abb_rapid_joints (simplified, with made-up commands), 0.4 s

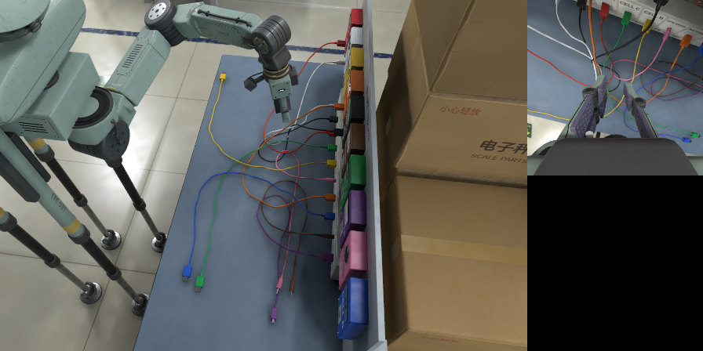R joints -78 105 69 106 -104 -99 -49, 675 176 204, 16 5 -99, 29 -96 0, 28. Torso joints 616. Base. Camera 718 -568 975, -7 56 -82, 99 13 0
MoveAbsJ [-77.8,105.2,69.1,106.1,-103.5,-98.6,-49.3], v10, fine, tool0;
g_MoveTo 28.0;
Set_torso [616.4];
Set_base [0.0,0.0,0.0];

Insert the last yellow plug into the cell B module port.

MoveAbsJ [-91.1,102.3,69.8,112.3,-101.2,-98.2,-57.4], v300, fine, tool0;
g_MoveTo 27.5;
Set_base [0.0,0.1,0.0];
